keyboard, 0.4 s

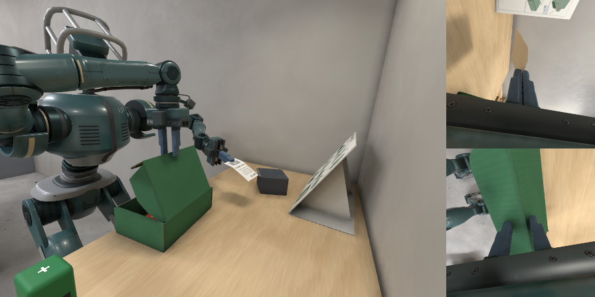R -142 146 564, 6 100 -3, 91 -7 -40, 30. L 40 217 747, 62 17 -77, 11 -99 -13, 0. Base. Camera 360, 1 22 97, 100 -6 0

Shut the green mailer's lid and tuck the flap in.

R> a16 f17 w7 k1 l3 z3
